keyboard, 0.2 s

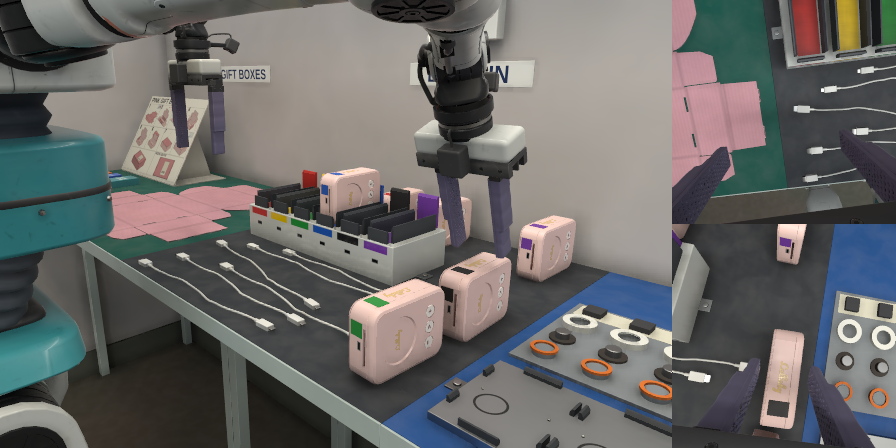R 197 222 683, 24 94 25, 72 0 -70, 56. L -279 141 1073, 0 100 0, 70 0 -71, 128. Base. Camera 349, 0 28 96, 100 0 0

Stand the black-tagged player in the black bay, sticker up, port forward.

R> f15 s2
